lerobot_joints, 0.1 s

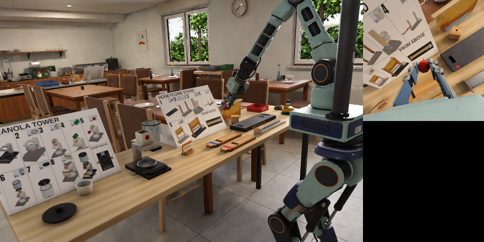R joints 16 25 37 131 72 -25 -54, 533 99 172, 58 -1 -81, -15 -99 -9, 33. Torso joints 371. Base. Camera -509 1102 490, 80 -53 -26, -57 -82 -6
{"j1.pos": 16.1, "j2.pos": 24.9, "j3.pos": 37.1, "j4.pos": 130.9, "j5.pos": 72.1, "j6.pos": -24.6, "j7.pos": -54.5, "grip.pos": 24, "t1.pos": 370.5, "forward.pos": 0.0, "left.pos": 0.0, "turn_left.pos": 0.0}

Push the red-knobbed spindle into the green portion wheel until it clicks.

{"j1.pos": 11.3, "j2.pos": 25.3, "j3.pos": 41.6, "j4.pos": 135.7, "j5.pos": 63.8, "j6.pos": -34.1, "j7.pos": -40.1, "grip.pos": 13, "t1.pos": 370.5, "forward.pos": 0.0, "left.pos": 0.1, "turn_left.pos": 0.0}
